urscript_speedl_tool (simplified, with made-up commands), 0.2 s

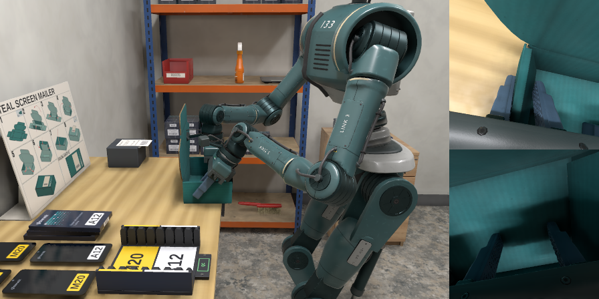R -40 457 1130, -1 100 0, -1 0 100, 60. L -74 439 992, -62 78 0, -1 -1 100, 25. Base. Camera 1252, 0 30 95, 100 0 0

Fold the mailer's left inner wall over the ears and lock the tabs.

right: speedl(in_tool([0.000, 0.000, 0.000, 0.00, 0.00, 0.00]), a=5)
right: rq_move(115)
left: speedl(in_tool([0.009, -0.015, -0.011, -0.01, -0.02, -0.01]), a=5)
left: rq_move(221)
set_base([0.000, 0.000, 0.00])
